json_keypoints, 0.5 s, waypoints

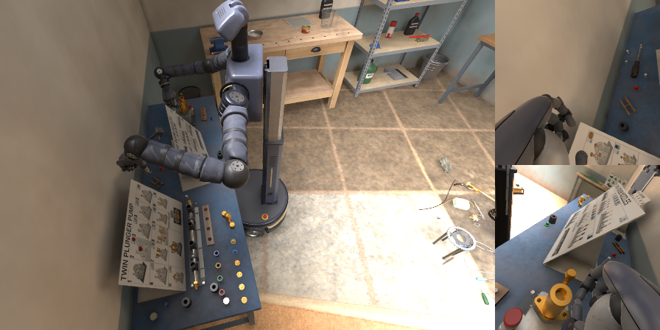R 495 -229 934, -22 1 -97, -28 96 7, 0, tips 18 36 106, 19 56 108, 6 45 63, -10 43 56, -22 42 51. L 419 460 1153, 0 0 -100, -88 48 0, 23, tips 17 -21 106, 16 -73 108, 6 -44 74, -10 -40 66, -21 -39 60. Base. Camera -46 1007 1860, 6 -63 -77, -100 -5 -4
{"right": {"points": [522.1, -230.3, 1050.9, 498.1, -238.9, 933.2, 492.4, -219.7, 934.7], "thumb": [18.2, 35.9, 105.7], "index": [18.6, 55.9, 107.8], "middle": [6.4, 45.5, 62.6], "ring": [-10.5, 42.8, 56.4], "little": [-21.8, 41.8, 51.4]}, "left": {"points": [418.7, 460.0, 1273.5, 400.3, 469.9, 1153.4, 437.9, 449.5, 1153.6], "thumb": [16.8, -20.6, 106.3], "index": [16.4, -73.2, 107.9], "middle": [6.4, -43.7, 73.8], "ring": [-9.8, -40.4, 66.0], "little": [-21.1, -38.8, 59.9]}, "base": [0.0, 0.0, 0.000]}

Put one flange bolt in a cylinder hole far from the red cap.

{"right": {"points": [519.2, -230.1, 1029.3, 495.7, -239.5, 911.5, 489.5, -220.5, 913.0], "thumb": [18.2, 37.9, 104.7], "index": [19.6, 53.0, 106.7], "middle": [6.5, 44.6, 65.0], "ring": [-10.4, 41.7, 58.6], "little": [-21.8, 40.8, 52.4]}, "left": {"points": [418.9, 460.1, 1273.3, 400.4, 470.0, 1153.2, 438.2, 449.6, 1153.4], "thumb": [16.9, -20.7, 106.3], "index": [16.3, -72.7, 107.6], "ring": [-9.8, -40.4, 65.7], "little": [-20.9, -38.7, 59.9]}}
